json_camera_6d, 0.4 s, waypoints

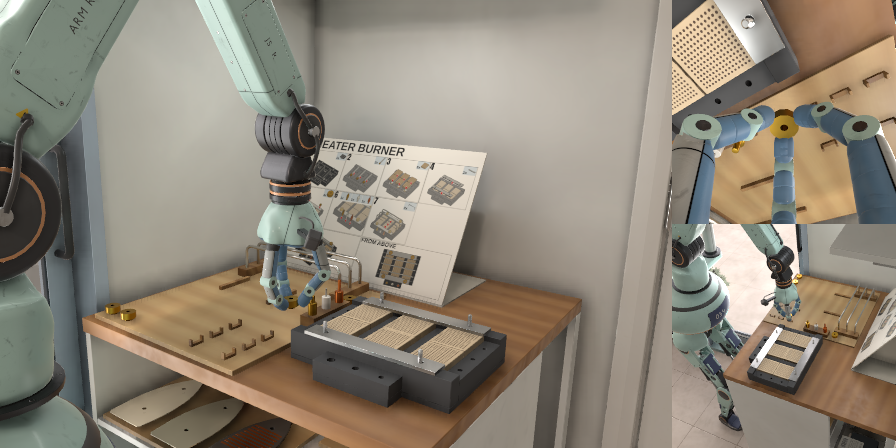R -68 110 928, -1 97 26, -99 -4 10, 19, tips 0 -18 145, 15 9 146, -16 9 145. Base. Camera 405, 2 -97 -24
{"arm": {"position": [-0.068, 0.110, 0.928], "rotation": [-0.107, 0.256, -0.961, -0.994, -0.042, 0.100], "gripper": 0.019, "thumb": [0.000, -0.018, 0.145], "index": [0.015, 0.009, 0.146], "middle": [-0.016, 0.009, 0.145]}, "base": [0.000, 0.000, 0.000]}

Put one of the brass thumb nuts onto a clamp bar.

{"arm": {"position": [0.097, 0.099, 0.907], "rotation": [0.110, 0.254, -0.961, -0.994, 0.014, -0.110], "gripper": 0.004, "thumb": [0.000, -0.011, 0.142], "index": [0.007, 0.005, 0.142], "middle": [-0.006, 0.004, 0.141]}, "base": [0.000, 0.000, 0.000]}
